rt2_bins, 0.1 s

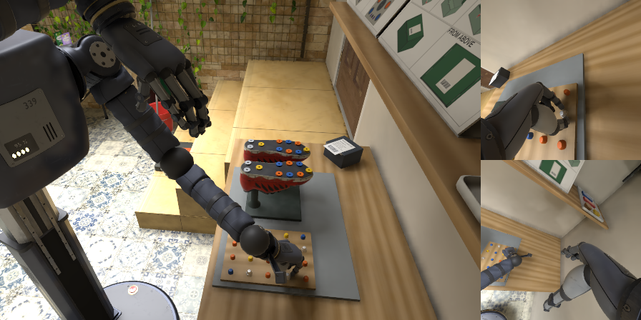R 438 54 613, 0 0 -100, 100 0 0, 96, tips 15 -12 123, 21 106 124, 4 106 125, -13 107 122, -28 104 102. L 619 239 37, 1 0 -100, -64 -77 0, 8, tips 15 -30 125, 15 -64 126, 6 -44 74, -10 -40 67, -22 -39 59. Base. Camera 718 -269 843, -35 71 -61, 89 45 0

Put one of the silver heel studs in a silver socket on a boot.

0 128 128 128 128 128 128 0 128 128 128 128 128 128 128 128 128 128 128 128 128 128 128 128 128 128 128 128 128 250 128 126 128 128 129 128 128 128 128 128 128 128 128 128 128 128 128 128
